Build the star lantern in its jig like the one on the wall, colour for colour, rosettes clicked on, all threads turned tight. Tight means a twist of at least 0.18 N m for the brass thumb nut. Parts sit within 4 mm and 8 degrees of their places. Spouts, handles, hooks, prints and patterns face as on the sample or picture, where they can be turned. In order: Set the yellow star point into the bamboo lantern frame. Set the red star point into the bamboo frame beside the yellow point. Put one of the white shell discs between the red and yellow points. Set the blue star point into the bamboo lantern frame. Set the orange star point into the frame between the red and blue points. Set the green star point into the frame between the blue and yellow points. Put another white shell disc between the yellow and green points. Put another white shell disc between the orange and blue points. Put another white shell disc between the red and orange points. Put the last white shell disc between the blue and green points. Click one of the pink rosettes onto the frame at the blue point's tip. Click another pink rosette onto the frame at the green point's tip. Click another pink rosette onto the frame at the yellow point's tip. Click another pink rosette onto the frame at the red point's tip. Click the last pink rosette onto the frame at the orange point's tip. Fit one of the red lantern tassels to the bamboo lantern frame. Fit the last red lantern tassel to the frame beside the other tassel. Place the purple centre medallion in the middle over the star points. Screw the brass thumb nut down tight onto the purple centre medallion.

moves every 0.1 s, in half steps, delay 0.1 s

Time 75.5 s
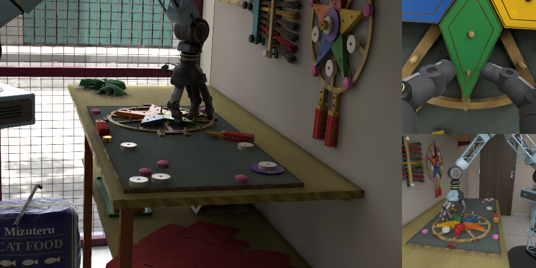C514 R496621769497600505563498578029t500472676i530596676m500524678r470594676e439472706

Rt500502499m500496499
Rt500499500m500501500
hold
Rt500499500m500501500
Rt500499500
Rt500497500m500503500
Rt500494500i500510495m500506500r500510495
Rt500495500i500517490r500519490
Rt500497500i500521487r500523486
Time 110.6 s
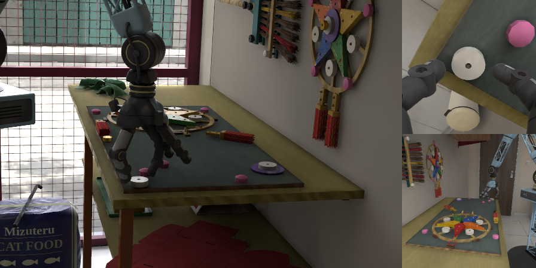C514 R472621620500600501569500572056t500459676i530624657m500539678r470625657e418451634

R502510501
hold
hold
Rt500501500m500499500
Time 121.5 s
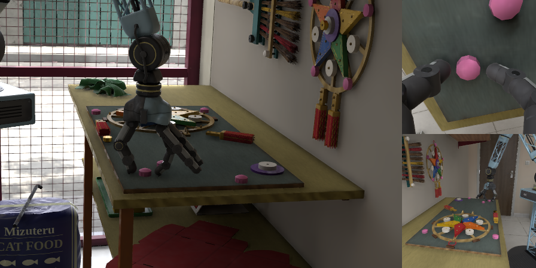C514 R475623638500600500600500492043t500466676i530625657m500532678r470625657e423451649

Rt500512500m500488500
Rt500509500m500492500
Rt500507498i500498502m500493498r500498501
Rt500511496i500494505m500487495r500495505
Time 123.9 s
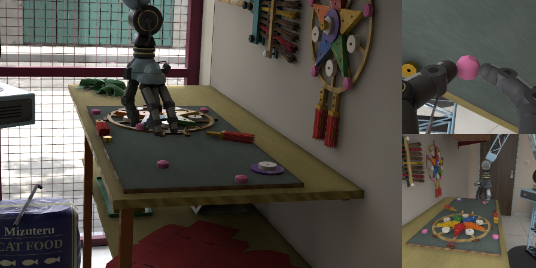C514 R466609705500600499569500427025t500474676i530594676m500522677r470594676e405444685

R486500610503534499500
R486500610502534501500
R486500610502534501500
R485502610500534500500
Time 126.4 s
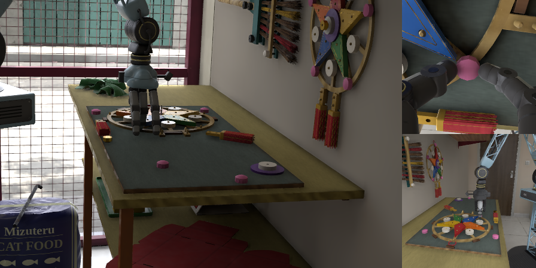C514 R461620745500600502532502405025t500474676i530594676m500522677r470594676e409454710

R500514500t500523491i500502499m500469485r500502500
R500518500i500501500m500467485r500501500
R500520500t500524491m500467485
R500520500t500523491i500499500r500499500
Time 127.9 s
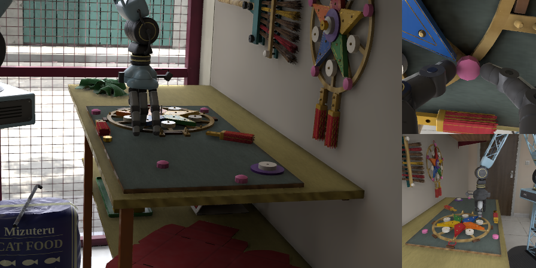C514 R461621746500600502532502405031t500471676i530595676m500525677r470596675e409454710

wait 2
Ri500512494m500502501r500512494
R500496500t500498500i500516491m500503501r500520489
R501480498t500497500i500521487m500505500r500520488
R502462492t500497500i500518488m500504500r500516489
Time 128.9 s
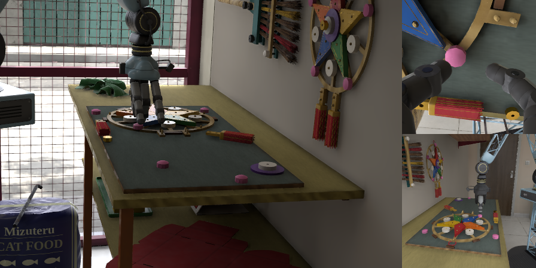C514 R463611736500600503536502407041t500467676i530622659m500531678r470623659e405448699

R528498392497486501500i500503497
R528500392498484499500i500503497r500501499
R528500392498484499500i500503497
R528500392498484499500r500502498e517496448
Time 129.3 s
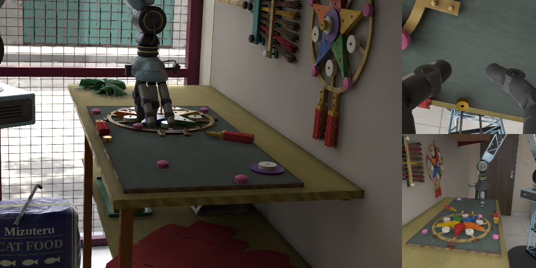C514 R469611714500600502546502411041t500466676i530619662m500531678r470623659e408446689

R528500392498484499500i500506494e517496448
R528500392498484499500e516498450
R527500394498484499500
R527500394498486499500r500503497
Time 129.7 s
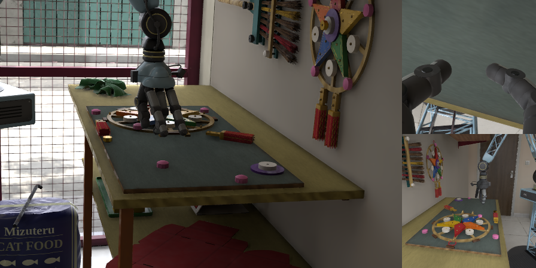C514 R475611692500600502556501417041t500466676i530619662m500531678r470623659e411446678

R528500392498486499500
R528500392498486499500
R527504394497484501500
R526510402498486499500
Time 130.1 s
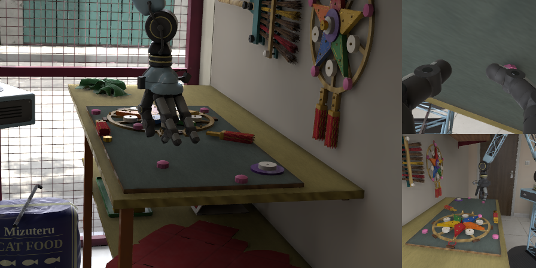C514 R481611670500600501565501424041t500466676i530619662m500531678r470622659e415447669

R521520426498490499500
R512526455
R505518480
R501508494
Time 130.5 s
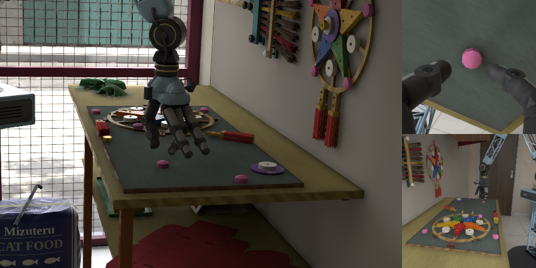C514 R484615657500600501569501428041t500466676i530619662m500531678r470622659e421449664

hold
hold
hold
R500512500
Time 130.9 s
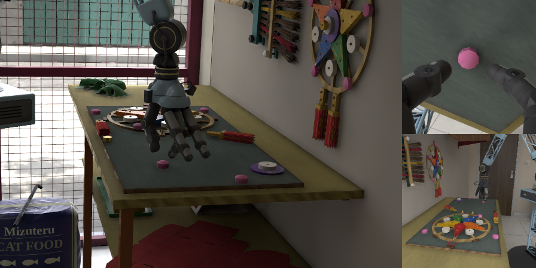C514 R484615657500600501569500428041t500466676i530619662m500531678r470622659e421449664

R500524500500502500500
R500532500
R500530500500502500500
R500524500
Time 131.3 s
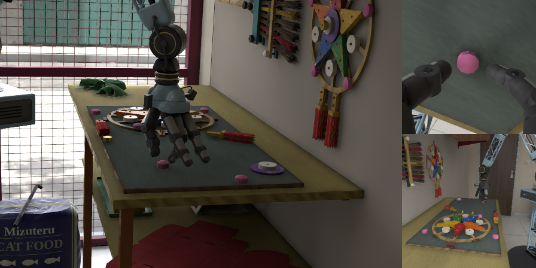C514 R484620657500600501568500427041t500466676i530619662m500531678r470622659e426452664

R500518500
hold
hold
Rt500503500m500497500r500502498
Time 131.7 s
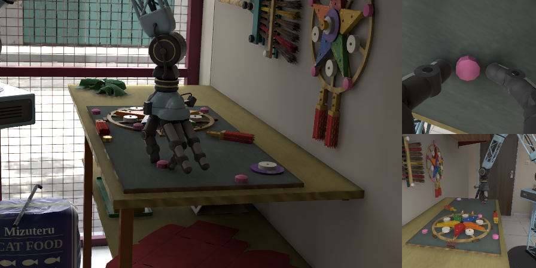C514 R485623657500600500568500427041t500467676i530619662m500531678r470622659e428453664

Rt500506500m500494500
Rt500510500m500490500
Rt500512500m500489500
R500504500t500504499m500497499
Rt500508498i500503498m500491497r500500499
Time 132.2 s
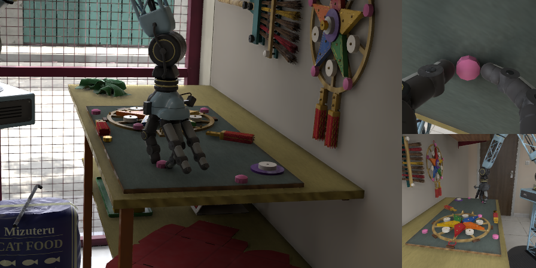C514 R484622657500600501568500427028t500472676i530619662m500523678r470621660e427453664

Rt500512496i500498501m500484494r500496503
Rt500513496i500494504m500483494r500493506
Rt500514495i500492506m500484494r500494505
Rt500514496i500492505r500495503
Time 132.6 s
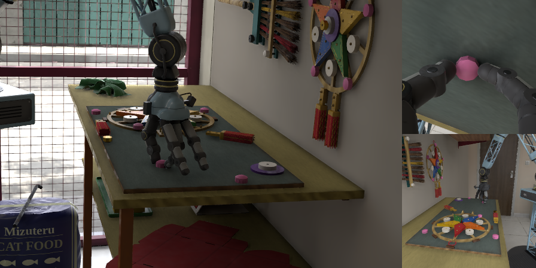C514 R484623657500600501568501427025t500472676i530615664m500521677r470614666e428453664

R503490499i500492505r500496503
R503470499i500492505r500497502
R505448518498494499500i500492505
R510434549498488499500i500492505
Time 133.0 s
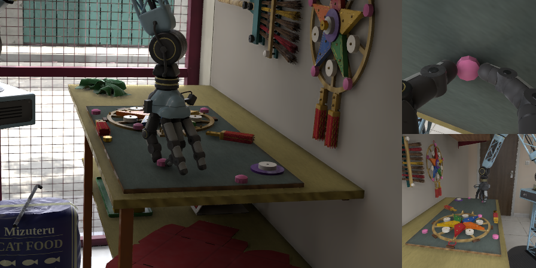C514 R485619657500600501568500427024t500474676i530606670m500521677r470608671e423451665

R520442582498480499500i500492504m500484494
R526464602500476500500r500499501
R528488612499474502500
R530498615500472500500i500497501r500499500e518512533
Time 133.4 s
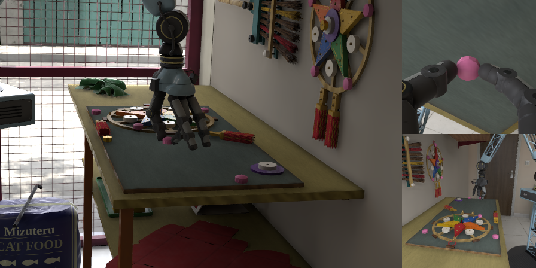C514 R489609674501600500578499437024t500474676i530597675m500521677r470608670e418449673

R528500616500472500500
R529500615502472501500
R530500617502472501500
R528502616502472501500
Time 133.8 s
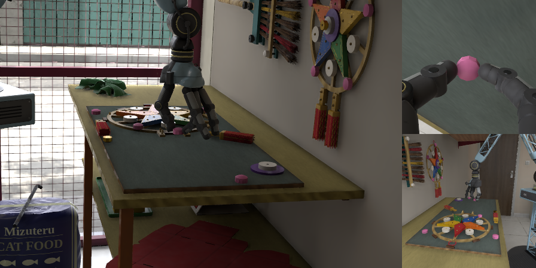C514 R494609697500600500589500454024t500474676i530595676m500521677r470602674e423452681

R529500615501474498500
R529500615501474498500
R530500617503474499500
R528500616502472501500
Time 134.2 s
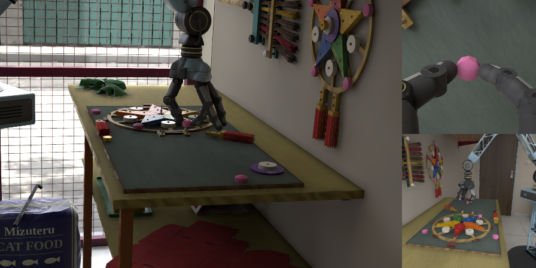C514 R500609721500600500596500472024t500474676i530595676m500521677r470601674e428457690

R529500615501472498500
R529500615501474498500
R526504611503476499500
R525510599502478501500
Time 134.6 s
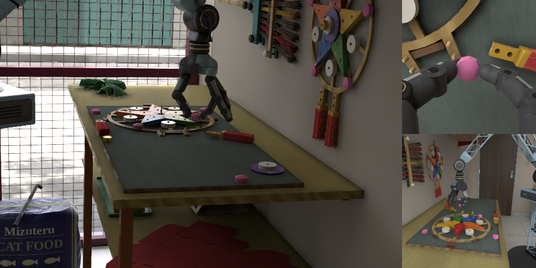C514 R506609744500600500600500490024t500474676i530595676m500521677r470601674e433464700

R519522577500482500500
R511534547501490498500
R504534520501496498500
R501518503
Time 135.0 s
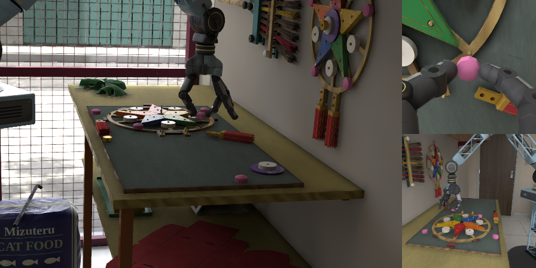C514 R509614758500600500600500501024t500474676i530595676m500521677r470601674e438471707

R500504500
hold
hold
R503504499501500503500
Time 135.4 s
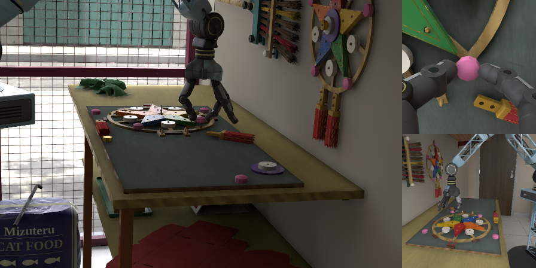C514 R509616758500600500600500501024t500474676i530595676m500521677r470601674e438471707

R503508499501500507500
R503514499
R501516498
R499516502
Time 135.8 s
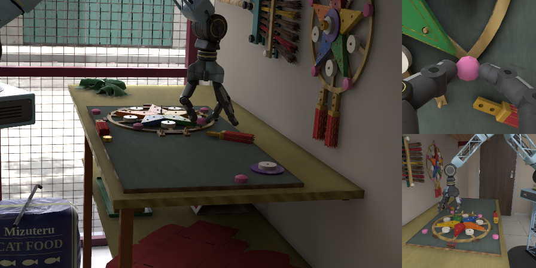C514 R509618758497600500600503501024t500474676i530595676m500521677r470601674e441473706

R500516500
hold
hold
hold
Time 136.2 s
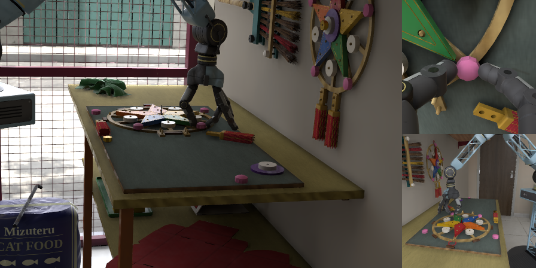C514 R509620758497600500600503501024t500474676i530595676m500521677r470601674e442474707

R500508500t500519493i500501500m500475490r500508495
R500514500t500523491m500469486r500507495
R500518500t500524490m500468485
R500522500i500499500
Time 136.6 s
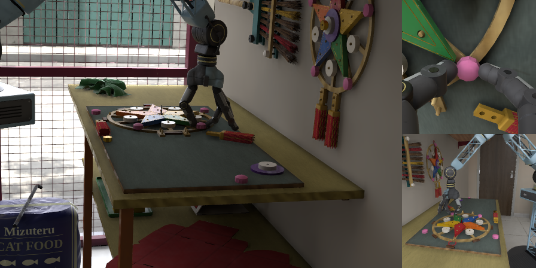C514 R509621758497600501600503501024t500474675i530596676m500521677r470604673e442475707

Rr500505497
Rm500467485
R501514498
R501508498
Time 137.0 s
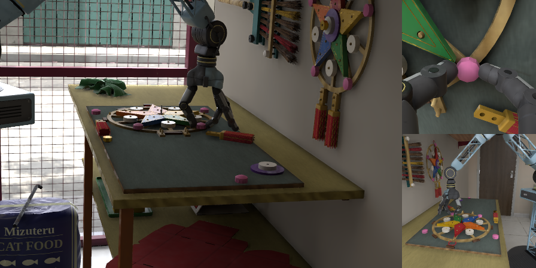C514 R509621758497600501600503501023t500474675i530595676m500521676r470606671e442475707

R501502498e506502492
R500498500t500518494m500475490e504500491
R500498500t500506498m500491497e502498496
R500498500t500499500m500499500e500498500
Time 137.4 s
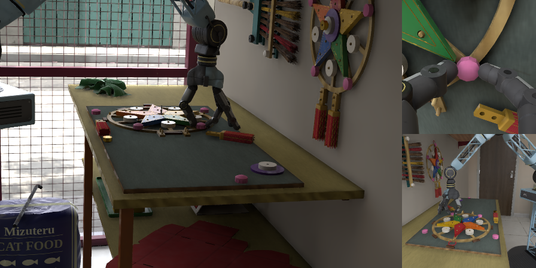C514 R509621758497600501600503501024t500474675i530595676m500521677r470608670e442475706

Rm500500499
Rt500499500m500500499
hold
Rt500498500m500502500
Rt500498500
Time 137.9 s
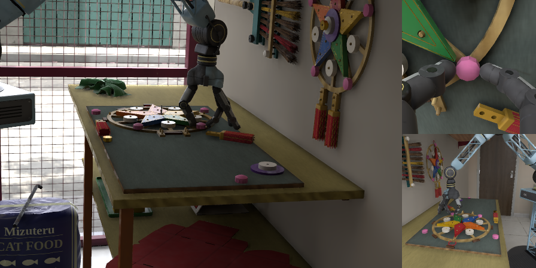C514 R509621758497600501600503501031t500470675i530595676m500525677r470608670e442475706

Rt500497499m500502500
Rt500499500i500505498m500502500r500503498
R501496498t500499500i500517491m500503501r500508494
R501476498t500497501i500520489m500505501r500507495
R502456490i500519488m500505501
R508450455i500514489r500511491
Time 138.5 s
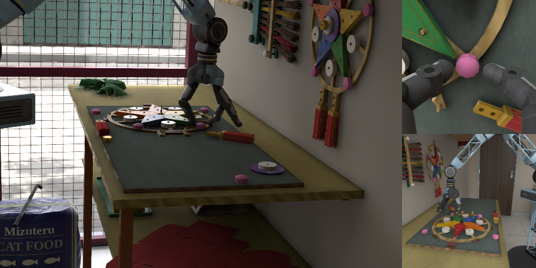C514 R510616758497600501600503501038t500468676i530614666m500529678r470614666e441472705

R514458416500498500500t500498500i500510492
R521476388r500509493
R523490383500498500500m500501500r500505496
R524498381500498500500i500501499r500503497
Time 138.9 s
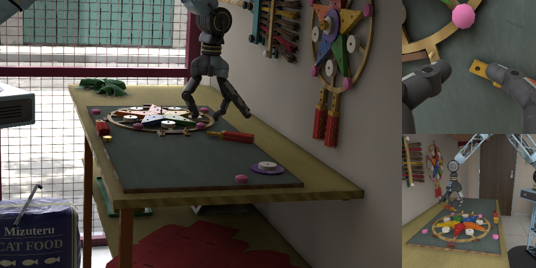C514 R513610738498600501600502502041t500466676i530624657m500531678r470623659e439466693

R522500380500498500500
R522500380500498500500
R521500382498496499500
R523500383
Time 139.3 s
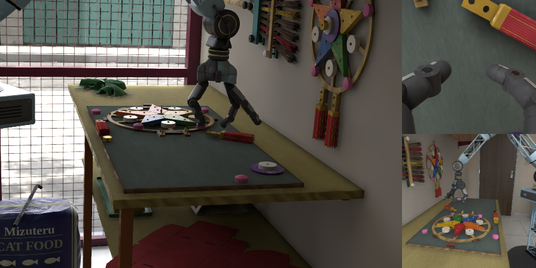C514 R518611714498600501600502504042t500466676i530625657m500531678r470624657e440464682

R521500382498498499500
R521500382500498500500
R521500382
R521500382499498497500
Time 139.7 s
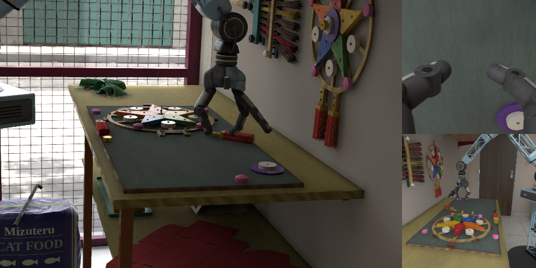C514 R522611690498600501600502506042t500466676i530625657m500531678r470624657e441463670

R521500382499498497500
R522498380e507504437
R525500379500498500500
R524500381
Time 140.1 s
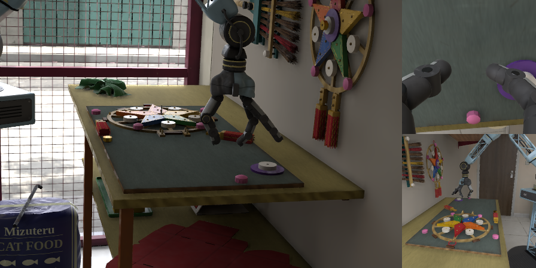C514 R527610666500600501600500507042t500466676i530625657m500531678r470624657e442464658

R521502384498496499500
R521502384
R521508388499498497500
R517520415
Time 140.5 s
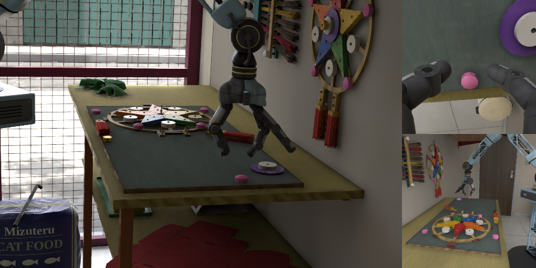C514 R532611642500600501600500510042t500466676i530625657m500531678r470624657e444466647

R510528445
R505520476
hold
hold
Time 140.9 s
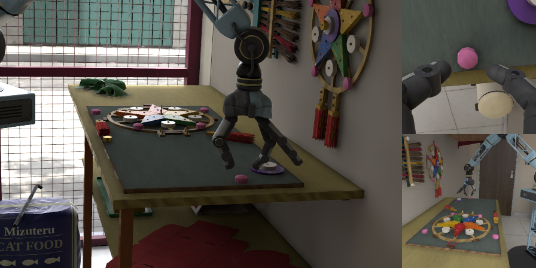C514 R533615635500600501600499510042t500466676i530625657m500531678r470624657e447469643

hold
hold
R499512502
R499524502
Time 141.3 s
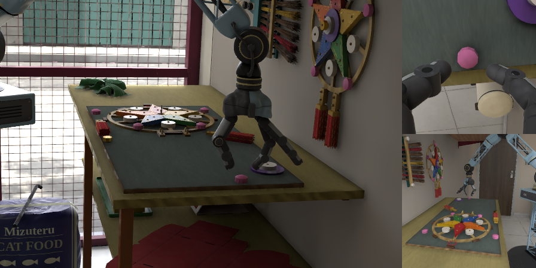C514 R533615635501600500600499509042t500466676i530625657m500531678r470624657e447469643

R500532500
R500530500
R500524500
R499520502
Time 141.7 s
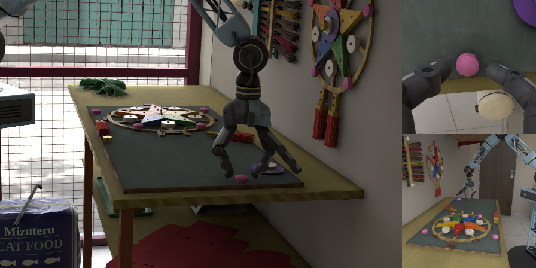C514 R533622635500600500600500510042t500466676i530625657m500531678r470624657e450472643

R500510500
hold
Rt500501500m500499500
Rt500504500m500495500
Rt500508500m500492500
Rt500511500m500488500
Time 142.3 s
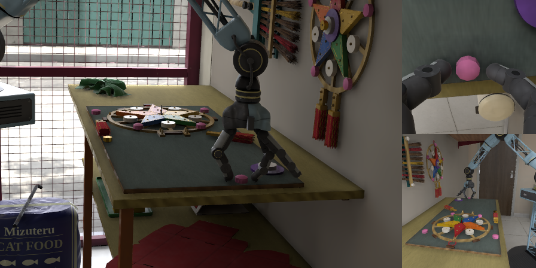C514 R533623635500600500600500510041t500467676i530625657m500531678r470624657e450473643

Rt500512500m500489500
Rt500504499i500499501m500497499
Rt500509497i500495504m500491496r500495505
Rt500513495i500493506m500484493r500493506
